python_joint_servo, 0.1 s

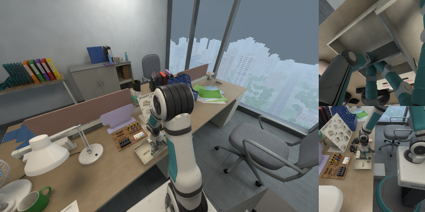R joints 11 20 130 -26 27 4, 458 -125 794, 5 -21 -98, 99 15 2, 2, tips 0 -9 146, 97 -32 141, 7 7 147, -6 6 148, -97 -31 141. Torso joints 589. Base. Camera 16 141 1550, 68 -42 -60, -52 -85 0
arm.servo_j([0.187, 0.355, 2.274, -0.460, 0.464, 0.069])
arm.gripper.move(0.002)
arm.move_thumb(0.000, -0.009, 0.146)
arm.move_index(0.097, -0.032, 0.141)
arm.move_middle(0.007, 0.007, 0.147)
arm.move_ring(-0.006, 0.006, 0.148)
arm.move_little(-0.097, -0.031, 0.141)
torso.move(0.589)
base.move(0.000, 0.000, 0.000)

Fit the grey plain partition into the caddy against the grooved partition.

arm.servo_j([0.187, 0.364, 2.275, -0.470, 0.455, 0.079])
arm.gripper.move(0.000)
arm.move_thumb(0.000, -0.005, 0.144)
arm.move_index(0.097, -0.032, 0.140)
arm.move_middle(0.003, 0.003, 0.144)
arm.move_ring(-0.001, 0.002, 0.145)
